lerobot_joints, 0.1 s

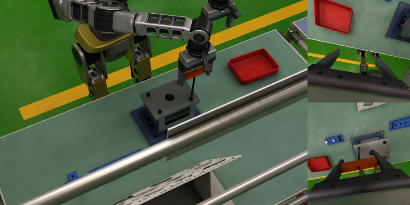R joints 116 -4 -111 43 -57 95 49, 540 -3 1178, 0 0 -100, -10 -100 0, 89. L joints 125 56 -108 117 -68 91 -128, 370 221 1134, 0 0 -100, -11 -99 0, 110. Torso joints 475. Base. Camera 1295 -699 2374, -49 35 -80, 56 83 2
{"right_j1.pos": 115.8, "right_j2.pos": -3.6, "right_j3.pos": -110.7, "right_j4.pos": 42.8, "right_j5.pos": -56.9, "right_j6.pos": 95.0, "right_j7.pos": 48.8, "right_grip.pos": 81, "left_j1.pos": 124.8, "left_j2.pos": 55.8, "left_j3.pos": -108.2, "left_j4.pos": 117.2, "left_j5.pos": -68.1, "left_j6.pos": 91.2, "left_j7.pos": -127.9, "left_grip.pos": 100, "t1.pos": 474.8, "forward.pos": 0.0, "left.pos": 0.0, "turn_left.pos": 0.0}

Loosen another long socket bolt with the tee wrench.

{"right_j1.pos": 115.3, "right_j2.pos": -2.9, "right_j3.pos": -110.2, "right_j4.pos": 44.0, "right_j5.pos": -57.7, "right_j6.pos": 94.5, "right_j7.pos": 43.8, "right_grip.pos": 72, "left_j1.pos": 124.8, "left_j2.pos": 55.7, "left_j3.pos": -108.2, "left_j4.pos": 117.2, "left_j5.pos": -68.1, "left_j6.pos": 91.2, "left_j7.pos": -127.9, "left_grip.pos": 100, "t1.pos": 474.8, "forward.pos": 0.0, "left.pos": 0.0, "turn_left.pos": 0.0}
